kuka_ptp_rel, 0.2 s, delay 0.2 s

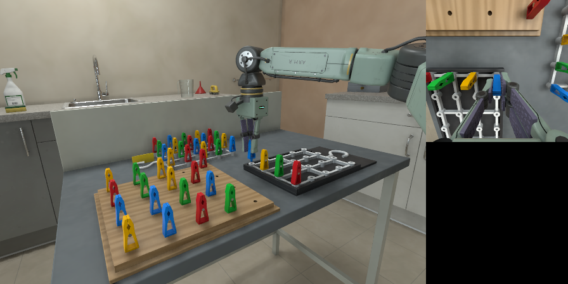R joints 40 104 -85 85 -76 97 -66, 787 36 78, 0 0 -100, 92 39 0, 12. Torso joints 545. Camera 146 228 281, 96 -11 -27, -13 -99 -4

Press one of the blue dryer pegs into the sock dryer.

PTP_REL {A1 0.02, A2 -0.92, A3 -0.87, A4 0.52, A5 -0.81, A6 -0.97, A7 0.21}
GRIP(6.4)
